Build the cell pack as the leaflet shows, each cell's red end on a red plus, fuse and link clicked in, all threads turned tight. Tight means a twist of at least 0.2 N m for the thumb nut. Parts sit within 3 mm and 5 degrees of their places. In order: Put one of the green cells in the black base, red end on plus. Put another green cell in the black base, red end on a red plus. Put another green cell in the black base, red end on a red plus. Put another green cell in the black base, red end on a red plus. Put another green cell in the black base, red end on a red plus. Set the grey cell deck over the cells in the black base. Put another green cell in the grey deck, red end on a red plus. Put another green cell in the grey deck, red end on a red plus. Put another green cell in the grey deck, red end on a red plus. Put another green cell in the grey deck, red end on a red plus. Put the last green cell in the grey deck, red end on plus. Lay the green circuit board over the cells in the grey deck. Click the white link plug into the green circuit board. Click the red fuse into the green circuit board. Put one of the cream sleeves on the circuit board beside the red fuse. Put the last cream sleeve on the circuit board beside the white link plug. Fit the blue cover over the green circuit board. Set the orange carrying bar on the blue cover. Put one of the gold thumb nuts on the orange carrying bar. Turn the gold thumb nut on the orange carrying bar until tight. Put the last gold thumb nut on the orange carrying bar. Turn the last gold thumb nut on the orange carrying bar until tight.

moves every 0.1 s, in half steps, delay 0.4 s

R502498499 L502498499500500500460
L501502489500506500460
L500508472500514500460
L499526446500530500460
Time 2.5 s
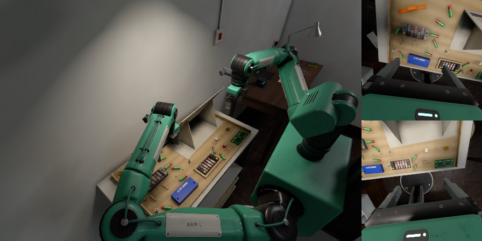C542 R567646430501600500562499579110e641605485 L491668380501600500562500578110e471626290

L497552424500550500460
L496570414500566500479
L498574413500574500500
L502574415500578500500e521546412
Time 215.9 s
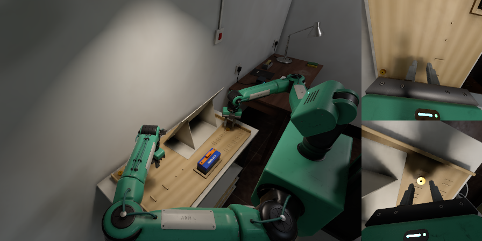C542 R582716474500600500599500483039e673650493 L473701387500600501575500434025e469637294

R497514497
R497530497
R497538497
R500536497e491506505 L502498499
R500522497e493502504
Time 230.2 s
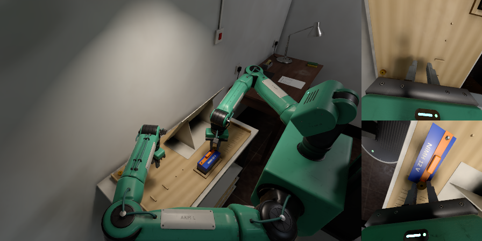C542 R550706417500600500401500511024e607634488 L473701387500600501575500434025e469637295

R503500497500450500500
R502498499500420500500e501504502
R502498499500400500500
R502498499500392500500
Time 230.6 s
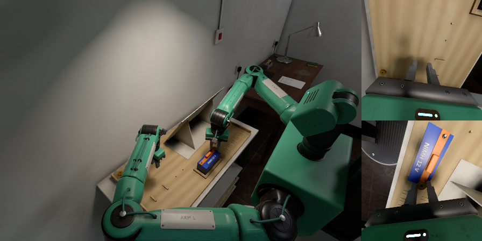C542 R550706417500600500401500512024e607634488 L473701387500600501575500434025e469637294

R503498500500388500500e501508502
R503498500501388502500
R503500500501388502500
R502500499500388500500
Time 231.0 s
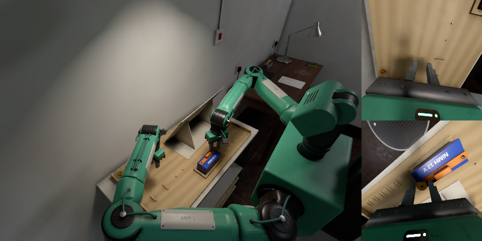C542 R550706416500600500408500461034e607635488 L473701387500600501575500434025e469637294

R500498500500390500500e498508501
R502498499501388502500
R503498500501388502500
R503500500500386500500e500508500
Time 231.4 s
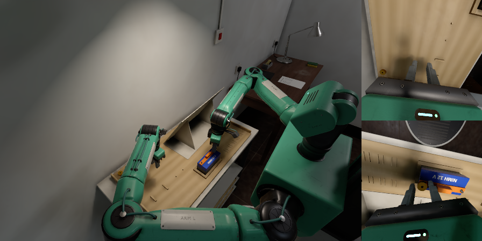C542 R550706416500600500475500403034e607637489 L473701387500600501575500434025e469637294

R501498502500388500500
R502498499500390500500
R503498497501388502500e500506500
R502500499501388502500
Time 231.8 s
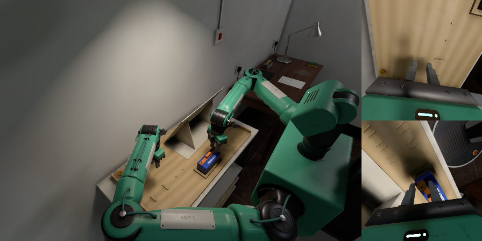C542 R550706416500600500554500416034e607639489 L473701387500600501575500434025e468637295

R502498499500390500500
R503498500500388500500e499506498
R503500500501388502500
R502500499501388502500
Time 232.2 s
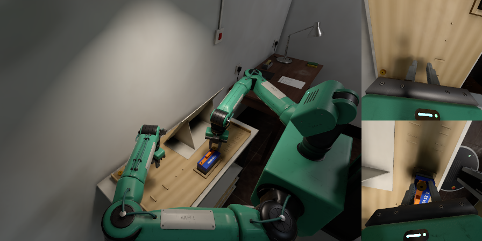C542 R550706416500600500596500473034e607640489 L473701387500600501575500434025e469637294

R502498499502388499500e498504501
R503498500502390499500
R503498500501388502500
R502500499501388502500e501504502
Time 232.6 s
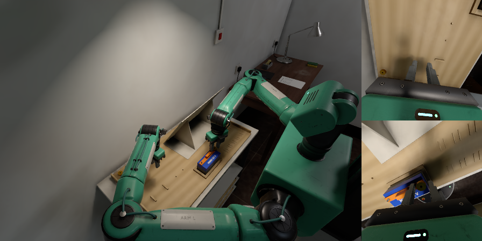C542 R550706416500600500579500561034e607641489 L473701387500600501575500434025e469637294

R502498499500392500500
R502498499502410499500
R503498500500436500500
R502498499501466502500
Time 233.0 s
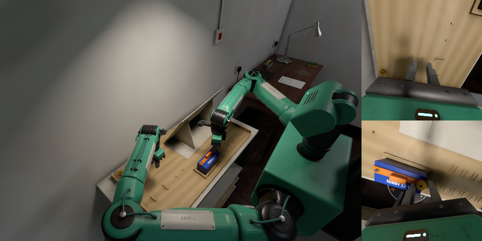C542 R550706416500600500510500599034e607642490 L473701387500600501575500434025e469637294

hold
R502500499500498500500
hold
hold
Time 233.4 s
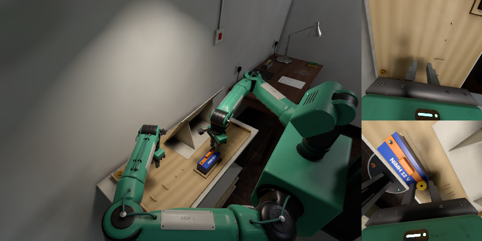C542 R550706416500600500454500589034e607643489 L473701387500600501575500434025e469637294

R503498500500524500484
R502498499500550500500
R502498499500578500500e500490500
R502498499500598500500
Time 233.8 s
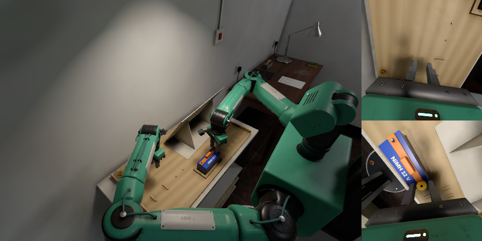C542 R550706416500600500451500587034e607643489 L473701387500600501575500434025e469637294

R502498499500610500500
R503498500500612500490
R503498500500612500500
R503498500498612501500e504492502
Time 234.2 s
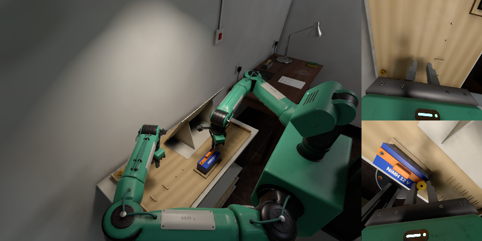C542 R550706416500600500492500600024e607642489 L473701387500600501575500434025e469637294

R503498500498612501500
R503498500498610501500
R503498500499612498500
R503498500499612498500e499494498
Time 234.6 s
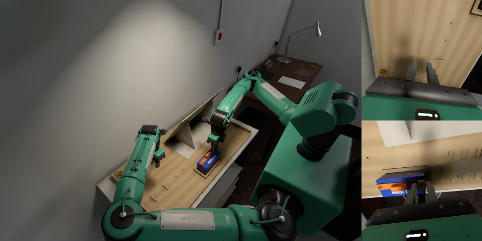C542 R550706416500600500568500573024e607642489 L473701387500600501575500434025e469637294

R504498502500612500500
R504498502500612500500
R504498502500612500500e504492502
R506498501500612500500
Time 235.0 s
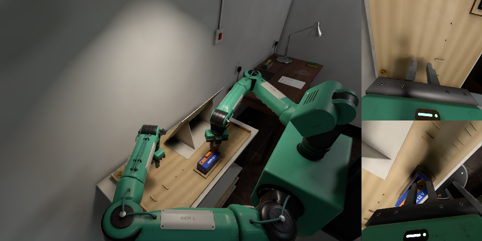C542 R549706416500600500599500511024e607641489 L473701387500600501575500434025e469637294

R506498501500612500500
R506498501499612498500
R506498501499612498500e500496500
R506498501499614498500
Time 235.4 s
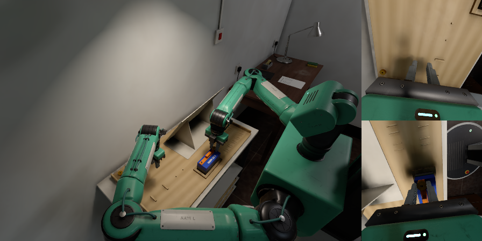C542 R549706416500600500569500427024e607639489 L473701387500600501575500434025e468637294

R504498499500612500500e500490500
R504498499499612498500
R504498499497610500500
R504500499498612501500e503494500
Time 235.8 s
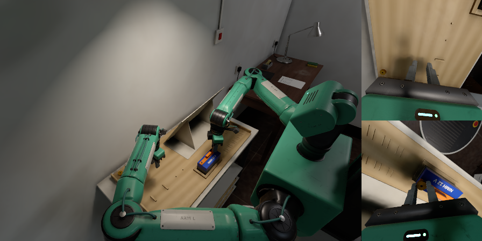C542 R549706416500600500493500400024e607638489 L473701387500600501575500434025e469637294

R504500499498612501500
R504500499497608500500
R503500497499590498500e500492500
R503500497500564500500
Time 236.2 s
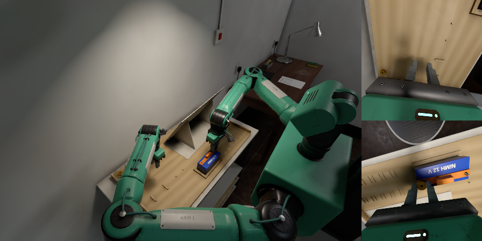C542 R549706416500600500422500437024e607636489 L473701387500600501575500434025e468637294

R503498497500534500500
R503498497500512500500
hold
hold
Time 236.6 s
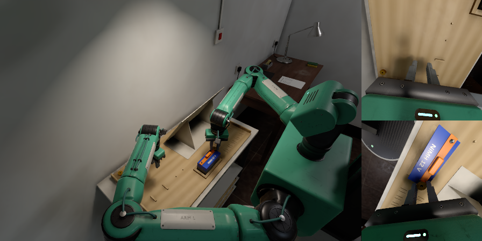C542 R550706417500600500400500503024e607634488 L473701387500600501575500434025e469637294

R502498499500476500510
R502498499500450500500
R502498499500422500500
R502500499500400500500
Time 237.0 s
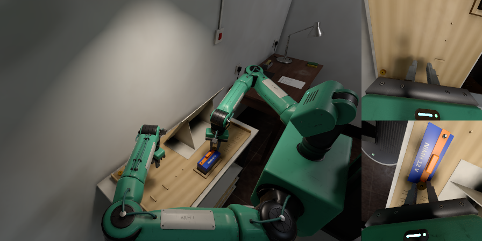C542 R550706417500600500401500513024e607634488 L473701387500600501575500434025e469637294

R503500500500390500500e503506503
R503498500501388502500
R502498499501388502500
R502498499500388500500
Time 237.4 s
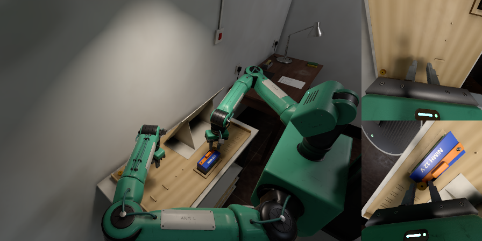C542 R550706416500600500404500471034e607635488 L473701387500600501575500434025e469637294

R503498500500388500500e500506500
R503498500501388502500
R502498499501388502500
R502500499501390502500
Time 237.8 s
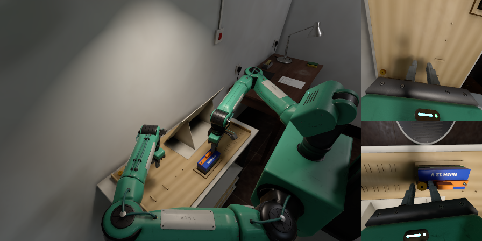C542 R550706416500600500456500410034e607637489 L473701387500600501575500434025e469637294

R502500499500390500500e501504502
R503500500500386500500
R503498500501386502500
R503498500501390502500
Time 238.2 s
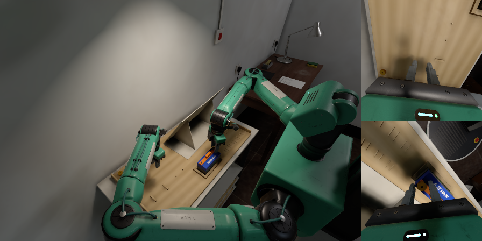C542 R550706416500600500536500407034e607638489 L473701387500600501575500434025e469637294

R502498499502388499500e494504499
R500498500502390499500
R502498499501388502500
R503500500500388500500e500510500
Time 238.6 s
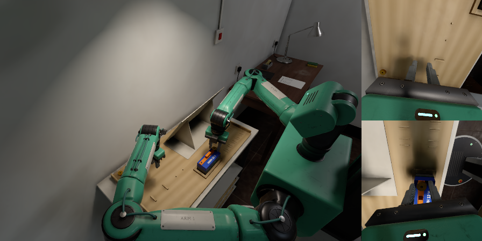C542 R550706416500600500593500463034e607640489 L473701387500600501575500434025e469637294

R503498500500388500500
R502498499500388500500e500502500
R502498499501390502500
R502498499501388502500
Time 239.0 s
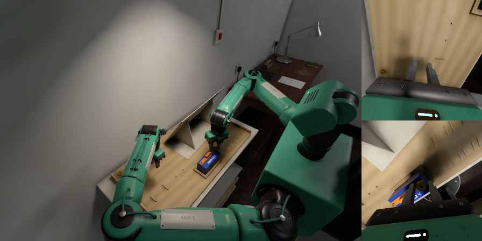C542 R550706416500600500590500543034e607641489 L473701387500600501575500434025e468637295

R503500500500388500500
R503500500502392499500e497502500
R502498499501410502500
R502498499501436502500
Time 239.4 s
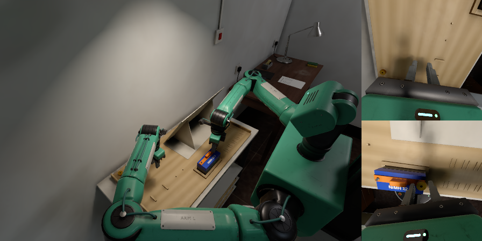C542 R550706416500600500540500592034e607642489 L473701387500600501575500434025e469637294

R503500500500466500500
R502498499500488500500
R502498499
hold
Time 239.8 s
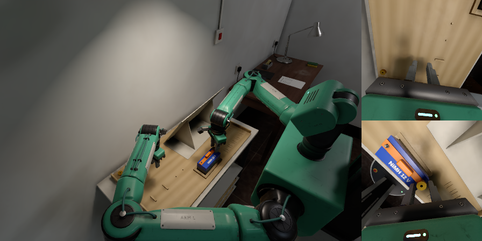C542 R550706416500600500460500592034e607642489 L473701387500600501575500434025e468637295

R502498499500504500484
R502498499500524500500
R503498500500548500500
R503500500500576500500e499498498
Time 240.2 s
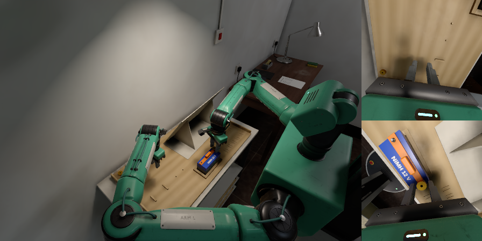C542 R550706416500600500451500587034e607643489 L473701387500600501575500434025e468637295

R503500500500598500500
R503500500500610500500e499496498
R501500502500612500490
R501500502498612501500e502494499
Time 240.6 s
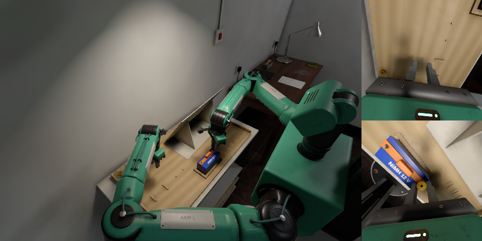C542 R550706416500600500474500596024e607643489 L473701387500600501575500434025e469637294

R501500502498612501500
R503500500498612501500
R503500500500612500500
R503500500500612500500e500494500
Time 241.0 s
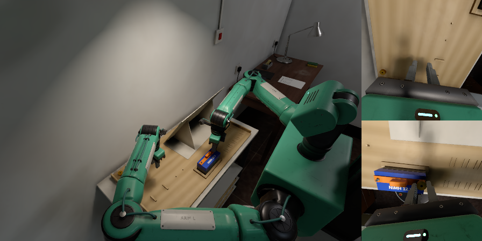C542 R550706416500600500551500586024e607642489 L473701387500600501575500434025e468637294

R503500500498612501500
R504500502498612501500
R504500502498614501500e502496499
R503500500500612500500
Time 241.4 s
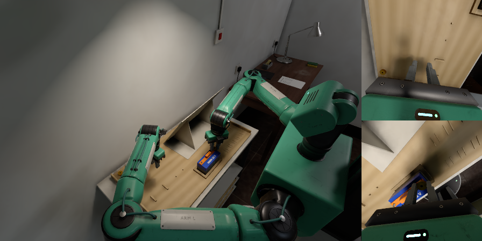C542 R550706416500600500598500521024e607641489 L473701387500600501575500434025e469637294

R503500500500612500500
R504500502500612500500e503492500
R506500501500612500500
R506500501499612498500
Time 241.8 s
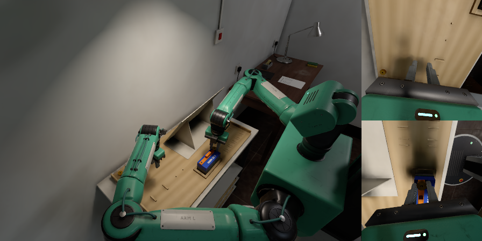C542 R549706416500600500582500443024e607640489 L473701387500600501575500434025e469637294

R504500499499612498500
R504500499499610498500e501490502
R504500499497610500500
R504500499498612501500
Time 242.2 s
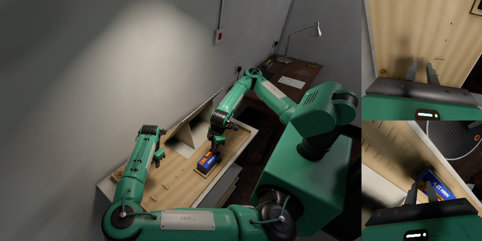C542 R549706416500600500513500401024e607638489 L473701387500600501575500434025e469637294

R504500499499614498500
R504500499499612498500
R504500499497608500500e502492499
R503500497498588501500
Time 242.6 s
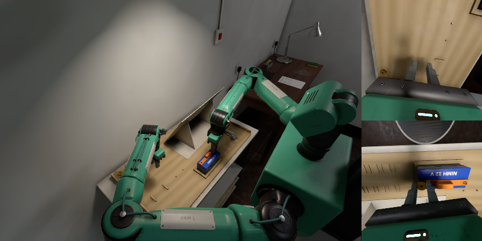C542 R549706416500600500437500422024e607636488 L473701387500600501575500434025e469637294

R503500497500564500500
R503500497500536500500
hold
hold
